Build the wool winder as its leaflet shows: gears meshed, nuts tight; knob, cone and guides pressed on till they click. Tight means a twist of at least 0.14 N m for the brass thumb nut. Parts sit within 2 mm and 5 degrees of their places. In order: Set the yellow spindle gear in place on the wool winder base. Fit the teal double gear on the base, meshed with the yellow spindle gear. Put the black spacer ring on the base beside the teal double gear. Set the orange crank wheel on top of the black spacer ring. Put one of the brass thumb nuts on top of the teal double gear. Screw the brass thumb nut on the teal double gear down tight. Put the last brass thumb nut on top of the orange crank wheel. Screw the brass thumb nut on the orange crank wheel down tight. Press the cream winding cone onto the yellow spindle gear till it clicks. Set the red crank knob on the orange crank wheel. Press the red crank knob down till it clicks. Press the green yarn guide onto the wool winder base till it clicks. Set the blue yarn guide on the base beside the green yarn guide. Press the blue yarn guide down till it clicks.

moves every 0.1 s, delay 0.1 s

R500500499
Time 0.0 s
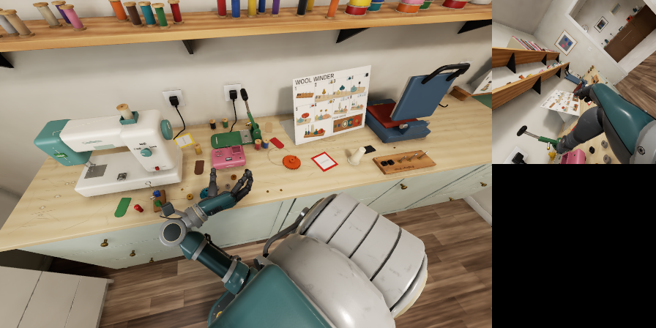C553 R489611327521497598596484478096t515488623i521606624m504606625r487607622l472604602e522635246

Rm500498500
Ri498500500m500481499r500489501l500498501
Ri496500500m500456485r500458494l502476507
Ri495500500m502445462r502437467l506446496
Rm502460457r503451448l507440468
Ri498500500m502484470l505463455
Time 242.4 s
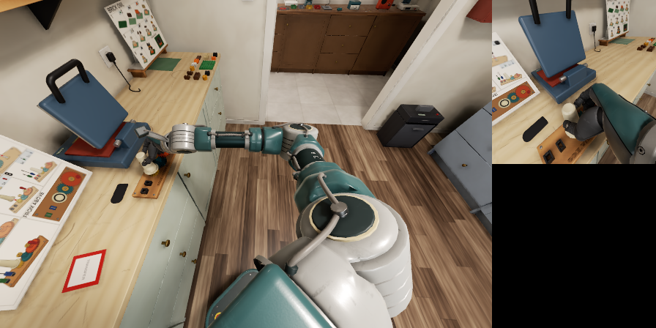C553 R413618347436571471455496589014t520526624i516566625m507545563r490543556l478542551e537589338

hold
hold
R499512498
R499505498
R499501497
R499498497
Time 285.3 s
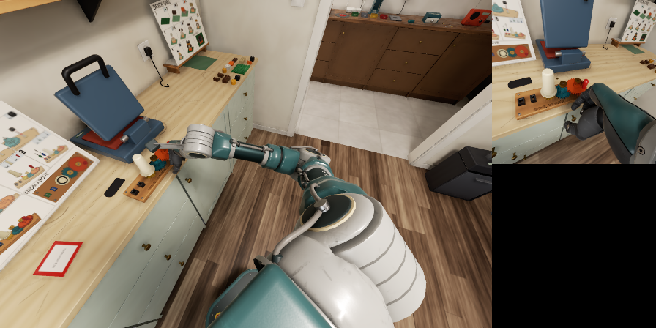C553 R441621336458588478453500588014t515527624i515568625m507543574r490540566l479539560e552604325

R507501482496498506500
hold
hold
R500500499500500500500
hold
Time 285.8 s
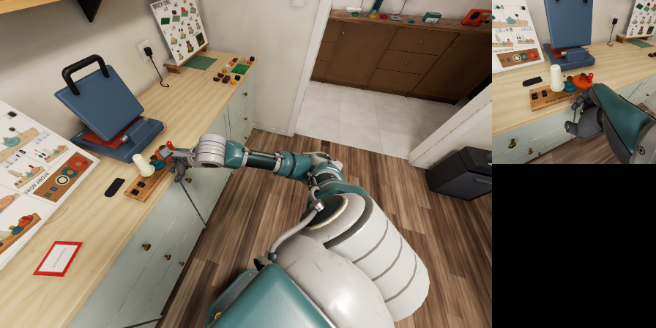C553 R442621331454585474452501588014t515527624i515568625m507543574r490540566l479539560e556604323

hold
B499504503
B498510507
B497518513
B497525518
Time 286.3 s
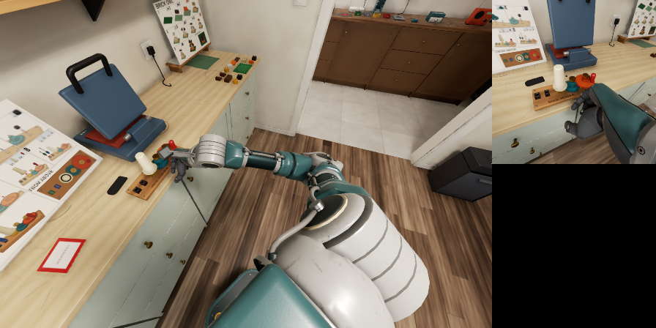C553 R442621331454585474452501588014t515527624i515568625m507543574r490540566l479539560e555604322

B495533524
B494539529
B492545533
B491550537
B490556541
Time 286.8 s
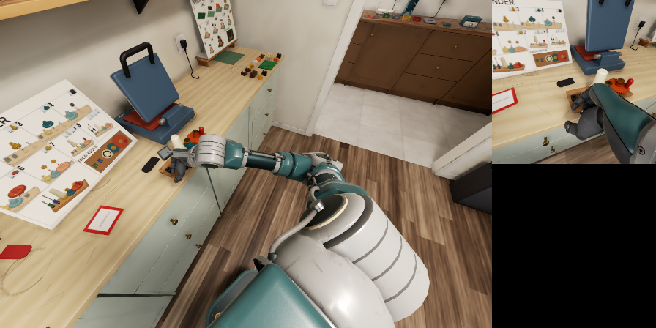C553 R442621331454585474452501588014t515527624i515568625m507543574r490540566l479539560e556604322

B490560544
B489564547
B487567550
B486570552
B486571553
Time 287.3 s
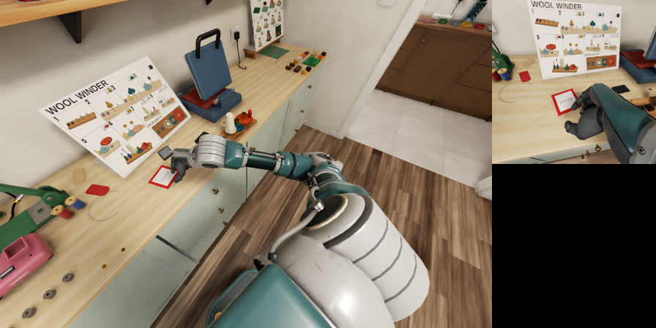C553 R442621331454585474452501588014t515527624i515568625m507543574r490540566l479539560e556604322

B487572553
B487573554
B486573554
B486571553
B487569551
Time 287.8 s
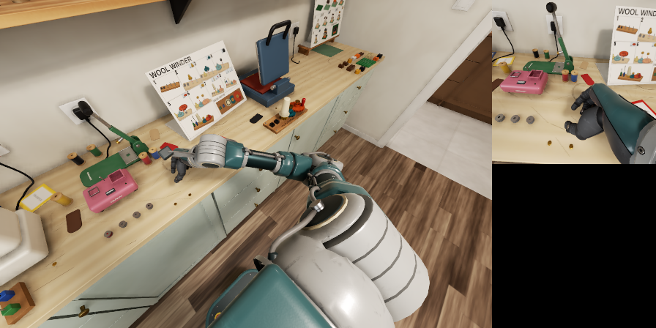C553 R443621331454585474452501588014t515527624i515568625m507543574r490540566l479539560e557604323

B488567549
B489563547
B489559544
B490554540
B491550536
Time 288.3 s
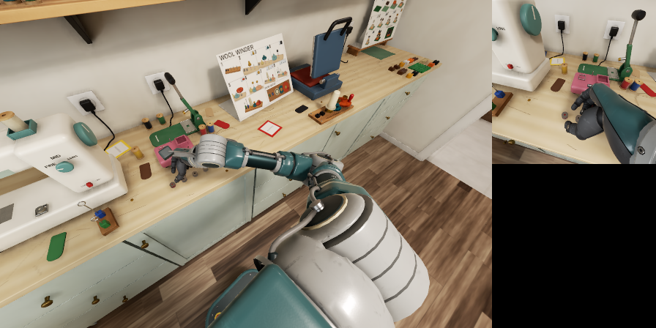C553 R443621332454585474452501588014t515527624i515568625m507543574r490540566l479539560e557604323

B493544532
B494537528
B495530523
B497524518
B498517512
